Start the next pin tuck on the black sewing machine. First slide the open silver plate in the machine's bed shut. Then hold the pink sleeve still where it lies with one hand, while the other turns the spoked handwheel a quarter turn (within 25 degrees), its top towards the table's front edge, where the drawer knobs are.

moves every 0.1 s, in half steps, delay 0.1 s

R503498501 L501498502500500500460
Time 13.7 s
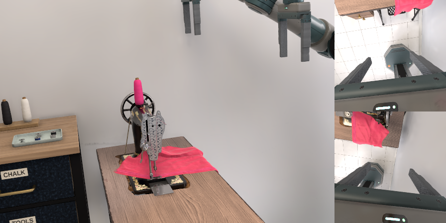C514 R521532696500600500478500598128e585501653 L596552599500600500478500597128e625498521

L489508498499500503460
L467524490499500506460
L439544480498500511460
L415558471496500517460
L402570466496500519460
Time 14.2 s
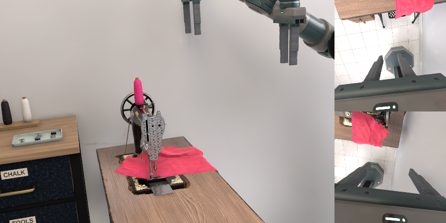C514 R521532696500600500478500598128e585501653 L590556596496600499478500598033e624501520

L395574465494500520470
L392574465494500520500e477550491
L392574465494500520500
L392574465495500522500
L392574465495500522500
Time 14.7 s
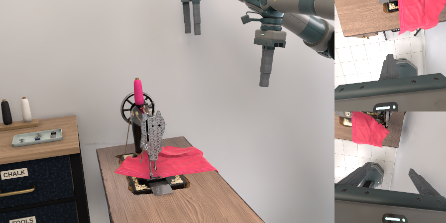C514 R521532696500600500478500598128e585501653 L567572589483599496478500597000e619511518

L391576463495500522500
L391574463495500522500e477554498
R502500503 L392574465495500522500e478552500
L392572465495500522500e478554502
L392574465495500522500e475556506
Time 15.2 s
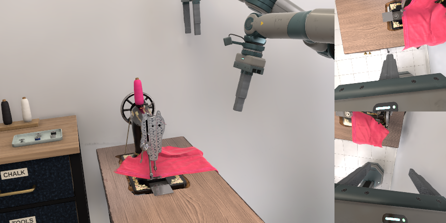C514 R521532696500600500478500598128e585501653 L544588581470595493477500597000e615523517

L390574466495500522500
L389574464493500523500
L392572465493502523500
L392572465495502522500
L392570465495500522500e472560523
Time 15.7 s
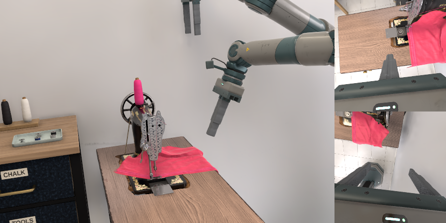C514 R521532697500600500478500598128e585501653 L521604573456589489478501597000e609534519

L392572465496500524500e473558524
L392572465495500525500
L391574468495500525500
L395576470495500525500
L404578481495500525500
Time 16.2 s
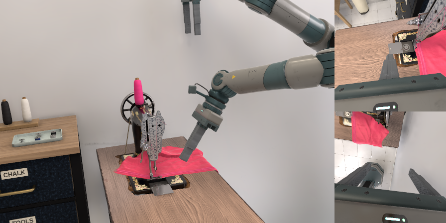C514 R521532697500600500478500598128e585501653 L498620566443581487478500597000e604547524

L419580488493500523500
L437572498495500522500e476568544
L454560506497500518500
L471538507499500513500
L487520506
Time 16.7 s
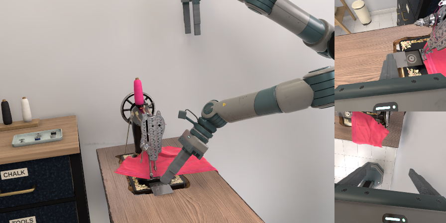C514 R521532697500600500478500598128e585501653 L483636564433572484477500597000e599561532

hold
hold
R503498501
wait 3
L503496501
L503494501
hold
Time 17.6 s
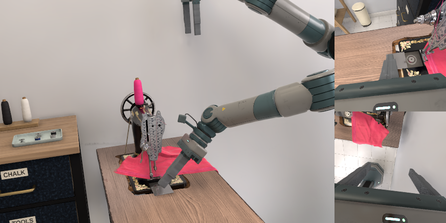C514 R521532697500600500478500598128e585501653 L481638564431571484477500597000e598564534

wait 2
L503498501
L503502501
L501508502498502501500
L501512502
L501514502
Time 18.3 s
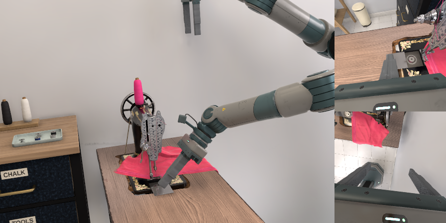C514 R521532696500600500478500598128e585501653 L481638564431571484478500598000e598564533

L501512502
L501512502
L501510502
L502512503
L502512503
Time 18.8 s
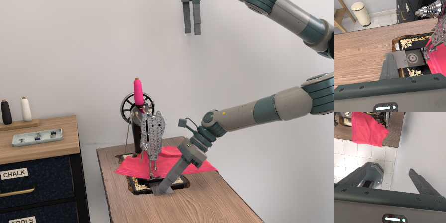C514 R521532696500600500478500598128e585501653 L481641564431571484478501598000e598566534

L504516502
L503498501
hold
hold
hold
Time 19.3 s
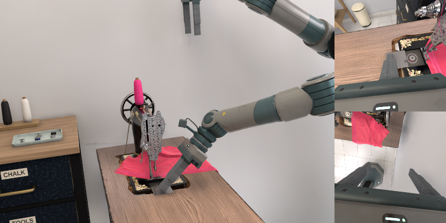C514 R521532696500600500478500598128e585501653 L481641564431570484478501598000e598567534

L503498501
hold
L502500503
L502502506
L500506514
L495506529
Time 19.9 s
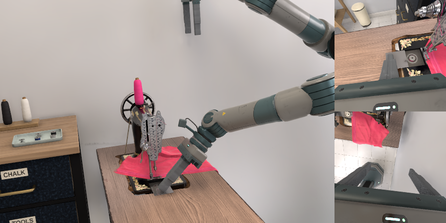C514 R521532696500600500478500598128e585501653 L481641564431570484478501598000e598567534

L493506545
L491506556
L490506559
L489506557e479506549
L491506549e481504545
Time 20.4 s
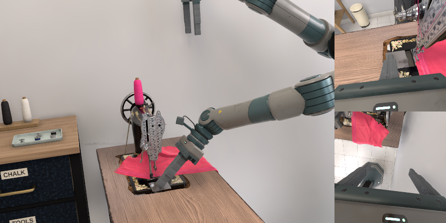C514 R521532697500600500478500598128e585501653 L479641574430570484478501598000e595568540

L495506537
L497506525
L499506517502500499500
hold
hold
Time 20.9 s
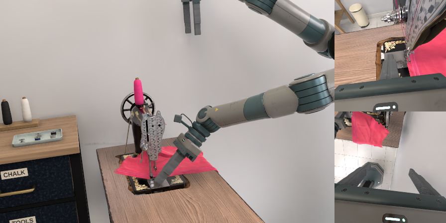C514 R521532696500600500478500597128e585501653 L478641579431570483478501597000e593568546

hold
hold
R480514491499500506460e501496502 L505494504
R457530480498500511460 L512482507503502498500
R426548467496500517460e494506499 L537468517
R409558458494500520460e491512501 L560458530502500499538
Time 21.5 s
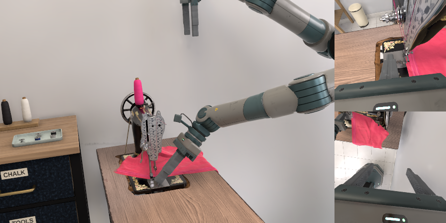C514 R518534695498600500478500598095e585501653 L478641580431571484478500598000e593568546

R398564452495500525468e486520500 L560464557502500499500
R392568450495500525500e479534501 L544474579
R388572451494500528500 L517484596
R386574452493500526500 L498492604
R388572451494500528500 L488502603e471510588
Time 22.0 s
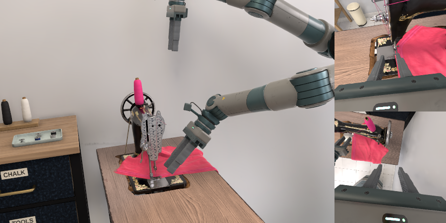C514 R497548686483598496478500597054e582505653 L487635592431571485478499598038e593564545

R390570451494500528500 L487508591e474512586
R392570450493500530500 L491518568
R393570452493500530500 L495526541
R401570457494500528500 L499528517
R413568461495500525500 L500526507
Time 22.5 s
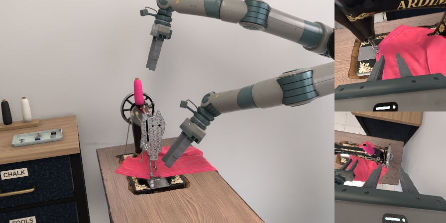C514 R473563676465593492478500597054e577516653 L485638609432571485478499598038e588566560

R431560470494500520500 L502522503
R449546480495500518500 L504516502
R473526491 L504508500
R488512496
hold
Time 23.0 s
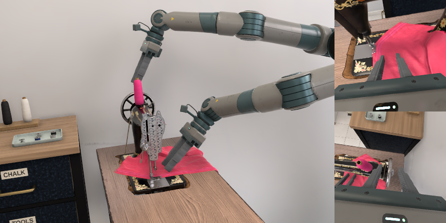C514 R459575670453587489478500597054e573525654 L485641610431571485478500598038e588569561

hold
R503498501501500502500
R503498501
hold
hold
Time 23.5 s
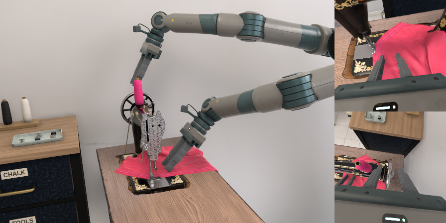C514 R459576670451587489478500597054e573526654 L485641610431571485478500598038e588569561

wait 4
R493518497500500500497
R484540494
R474554493500502500497
R471556492
R477542493498500501497
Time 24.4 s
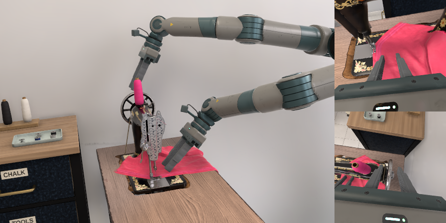C514 R456581669451587489478500598048e571529655 L485641610431571485479500598038e588569561

R487528494
R494512499498500501497
R499504498
R502500499500500500497
hold
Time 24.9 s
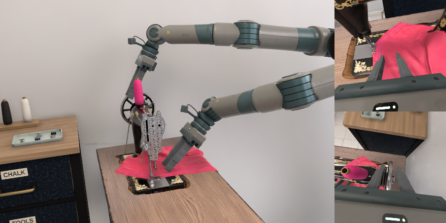C514 R453587668451587489478500598042e569533658 L485641610431571485478500598038e588569561

R503500501500500500497
hold
R503500501500500500497
hold
R502498499500500500497
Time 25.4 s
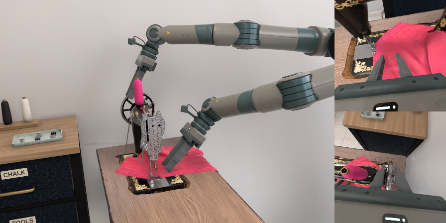C514 R453587668451587489478500598033e569533658 L485641610431571485478500598038e588569561

hold
R503498501500500500497
hold
R503498501500500500497
hold
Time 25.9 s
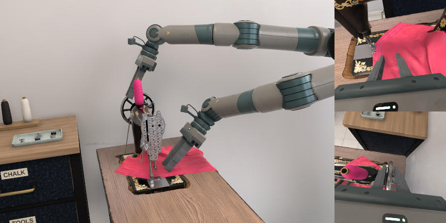C514 R453587668451587489478500598027e569533658 L485641610431571485478500598038e588569561

R502498499500500500497
hold
R503498501500500500497
hold
R503498501500500500497
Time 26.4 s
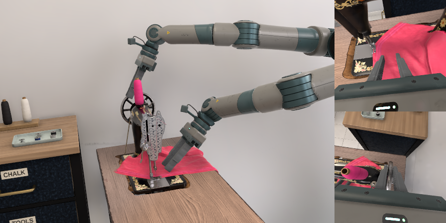C514 R453587668451587489478501598018e569533658 L485641610431571485478500598038e588569561

hold
R502498499501500502497
hold
hold
R504498500500500500500
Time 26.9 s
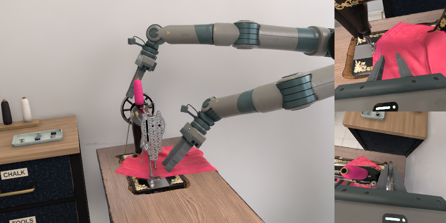C514 R453587668451587489478500598015e569533658 L485641610431571485478500598038e588569561

R513496501501500497500
R523494502501500494500
R538492507502500492500
R549494509502500489500
R556498509502500489500
